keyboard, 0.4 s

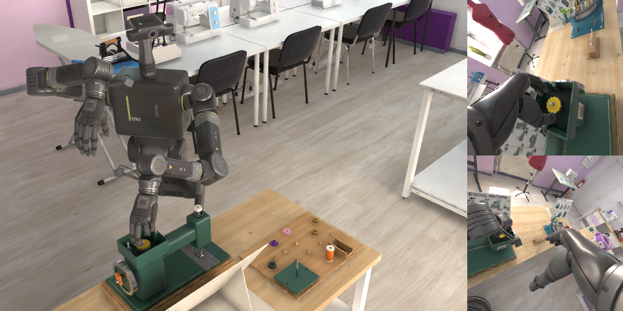R -420 744 1295, 0 100 0, -17 0 -99, 96, tips 15 -12 123, 21 106 124, 4 106 125, -13 107 122, -28 104 102. L -292 993 1149, 0 100 0, 17 0 99, 49, tips 15 -15 124, 24 -79 125, 6 -79 125, -10 -40 66, -22 -39 59. Base. Camera 1280, 0 52 85, 100 1 0

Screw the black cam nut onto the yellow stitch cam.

L> d1 r1 x1
